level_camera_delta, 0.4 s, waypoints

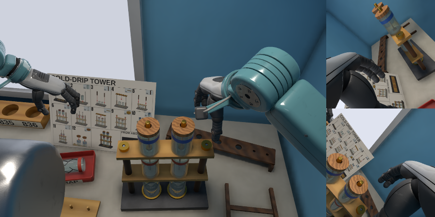R 101 425 367, -2 100 -1, -20 0 98, 85, tips 15 -4 125, 24 97 126, 6 96 126. L -292 542 497, 0 100 0, -98 0 -19, 60, tips 15 -9 124, 24 -84 125, 7 -85 125. Base. Camera 894, 1 73 68, 100 -1 0

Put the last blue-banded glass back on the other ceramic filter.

done
